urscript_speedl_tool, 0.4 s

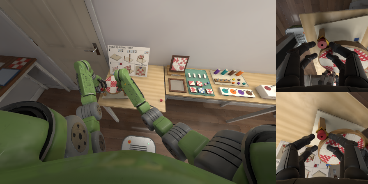R -125 668 445, -11 95 30, -93 0 -36, 36, tips 19 -26 146, 18 25 146, -18 21 145, -18 -20 145. L -300 670 425, 21 98 -4, 19 0 98, 35, tips 19 26 146, 18 -25 147, -18 -20 145, -18 21 145. Base. Camera 1662, 0 86 51, 100 0 0

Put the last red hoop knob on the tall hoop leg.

speedl(in_tool([-0.018, -0.006, -0.063, -0.01, 0.00, -0.02]), a=5) # right
rq_move(187) # right
set_thumb([0.000, 0.000, 0.000]) # right
set_index([0.000, 0.000, 0.000]) # right
set_middle([0.000, 0.002, 0.002]) # right
set_ring([0.000, -0.002, 0.001]) # right
speedl(in_tool([-0.020, 0.003, -0.064, 0.00, 0.00, -0.02]), a=5) # left
rq_move(187) # left
set_thumb([0.000, 0.000, 0.000]) # left
set_index([0.000, 0.000, 0.000]) # left
set_middle([0.000, 0.000, 0.000]) # left
set_ring([0.000, 0.002, 0.001]) # left
set_base([0.000, 0.000, 0.000])
